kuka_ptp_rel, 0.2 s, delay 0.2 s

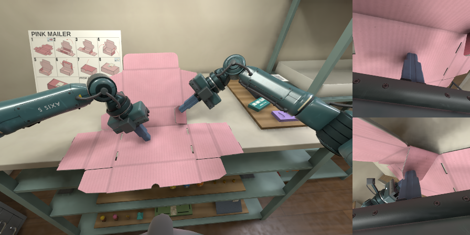R joints 75 35 -65 79 -67 73 -123, 539 -66 936, -3 75 -66, -34 -63 -70, 0. L joints 83 38 -83 100 -84 72 -119, 470 64 875, 3 -41 -91, 0 -91 41, 0. Torso joints 297. Base. Camera 113 -7 1237, 78 -7 -62, -8 -100 0

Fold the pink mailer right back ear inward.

R: PTP_REL {A1 -1.24, A2 1.59, A3 0.71, A4 -3.33, A5 0.49, A6 2.78, A7 -6.50}
L: PTP_REL {A1 -0.01, A2 0.05, A3 0.01, A4 0.04, A5 0.01, A6 -0.01, A7 -0.02}
